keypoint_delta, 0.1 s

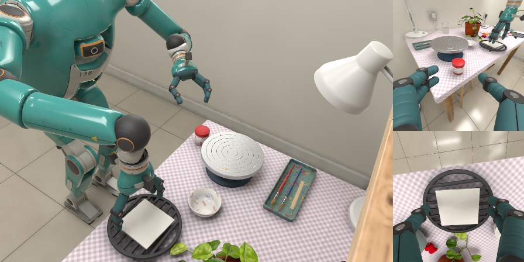R -90 654 470, 1 100 0, 60 -1 80, 109, tips 0 -63 146, 12 63 147, -12 63 147. L 34 620 879, 29 35 -89, -95 0 -31, 74, tips 0 46 145, 12 -45 147, -12 -45 146. Camera 717, 5 65 76, 100 -7 0

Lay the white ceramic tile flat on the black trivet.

R495461503489500486510500514t500491501i500511500m500511500 L500500500495500499504500502t500500500i500500500m500500500
